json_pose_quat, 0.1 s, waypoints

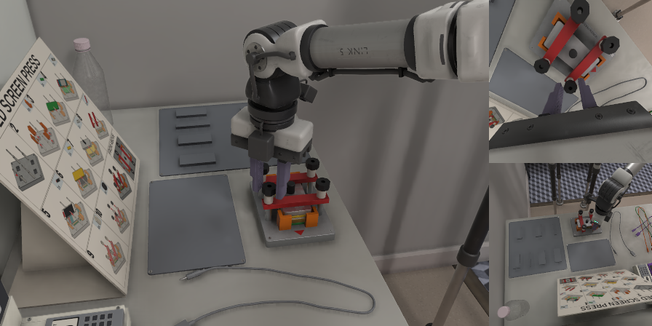R 634 142 833, 0 0 -100, -92 38 0, 30. Base. Camera 619 706 1268, 8 -82 -57, -100 -10 0
{"arm": {"position": [0.634, 0.142, 0.833], "rotation": [0.000, 0.556, -0.831, 0.000], "gripper": 0.030}, "base": [0.000, 0.000, 0.000]}

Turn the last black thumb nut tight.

{"arm": {"position": [0.634, 0.142, 0.834], "rotation": [0.001, 0.661, -0.750, 0.001]}}
